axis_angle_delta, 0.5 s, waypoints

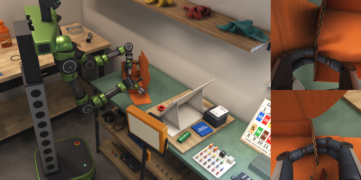R 672 -107 13, 71 -3 -70, -5 -100 0, 0, tips 0 -7 127, 12 7 130, -12 8 129. L 629 126 28, -8 1 -100, -13 -99 0, 1, tips 0 9 128, 12 -9 130, -12 -9 129. Base. Camera -149 -1681 1315, 35 73 -59, 92 -40 5

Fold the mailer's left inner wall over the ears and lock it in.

right position: -0.1 0.0 -1.2; rotation: -0.02 -1.00 0.05 1.9; thumb: 0.0 1.3 -0.9; index: 0.0 -1.0 -0.6; middle: 0.0 -1.2 -0.6
left position: 0.0 -0.1 -0.1; rotation: -0.54 -0.83 0.13 0.1; gripper: 1.3; thumb: 0.0 0.7 0.0; index: 0.0 -0.8 0.0; middle: 0.0 -0.6 0.0
